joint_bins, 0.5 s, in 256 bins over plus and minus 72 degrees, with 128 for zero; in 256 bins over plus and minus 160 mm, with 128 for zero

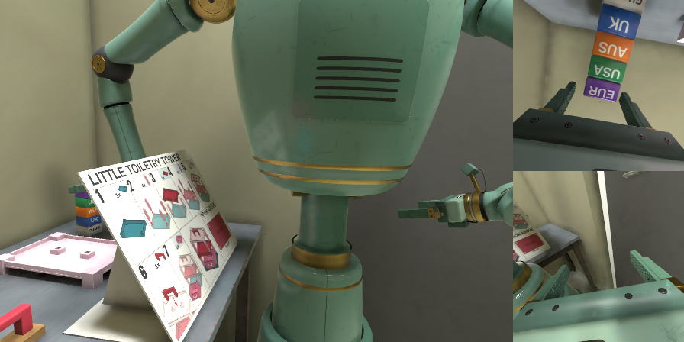R joints -53 21 8 99 -61 58 -151, 146 -257 141, 71 65 -28, 68 -73 3, 110. L joints 43 62 -127 83 34 -112 -152, 227 643 142, 36 91 -21, -93 36 -1, 80. Torso joints 506. Base. Camera -631 124 346, 99 3 -16, 4 -100 4

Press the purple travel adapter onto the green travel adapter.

128 128 128 128 128 128 128 255 141 152 131 160 124 116 119 186 128 128 128 128
